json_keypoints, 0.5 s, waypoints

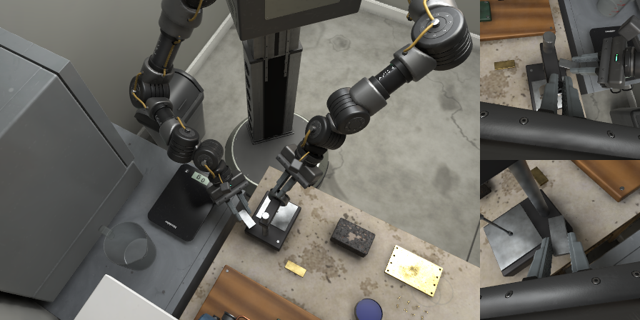R 531 -294 67, 68 25 -69, 35 -94 0, 24. L 544 -190 204, 25 -61 -75, -92 -39 0, 8. Camera 897 -339 1180, -43 7 -90, 26 96 -5
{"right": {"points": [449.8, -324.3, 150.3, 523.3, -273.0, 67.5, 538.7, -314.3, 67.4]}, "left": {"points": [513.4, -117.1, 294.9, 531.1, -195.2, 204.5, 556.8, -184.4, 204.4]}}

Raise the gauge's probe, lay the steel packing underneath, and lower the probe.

{"right": {"points": [382.1, -258.0, 149.5, 458.0, -212.1, 67.0, 469.5, -242.8, 67.0]}, "left": {"points": [511.2, -117.4, 315.2, 533.4, -194.2, 225.1, 551.8, -186.4, 225.2]}}
